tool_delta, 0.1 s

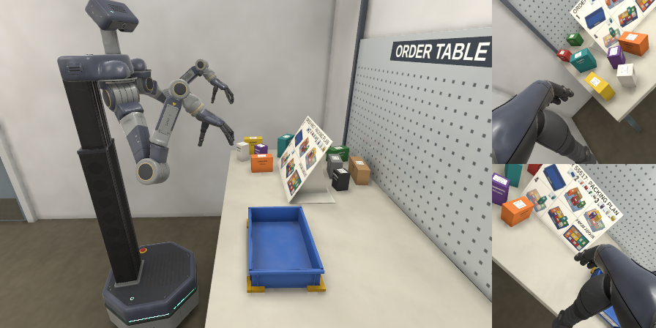R -125 325 967, 0 100 0, 98 0 20, 96, tips 15 -12 123, 21 106 124, 4 106 125, -13 107 122, -28 104 102. L -152 281 1595, 0 100 0, -97 0 24, 96, tips 15 12 123, 21 -106 124, 4 -106 125, -13 -107 122, -28 -104 102. Base. Camera 1421, -1 40 92, 100 2 0

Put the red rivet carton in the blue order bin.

R500501500500500500500 L500499500500500500500 B547500465
